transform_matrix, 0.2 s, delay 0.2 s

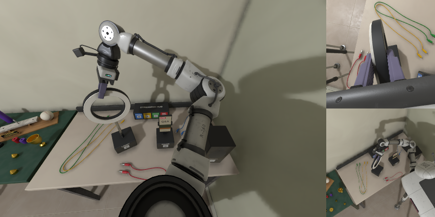R 607 277 414, -26 42 -87, 86 51 0, 23. Base. Camera 252 4 683, 72 3 -70, 4 -100 0
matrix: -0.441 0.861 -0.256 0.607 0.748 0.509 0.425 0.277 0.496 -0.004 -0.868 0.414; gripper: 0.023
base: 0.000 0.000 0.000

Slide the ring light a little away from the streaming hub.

matrix: -0.442 0.857 -0.266 0.603 0.750 0.516 0.415 0.279 0.493 -0.016 -0.870 0.423; gripper: 0.000
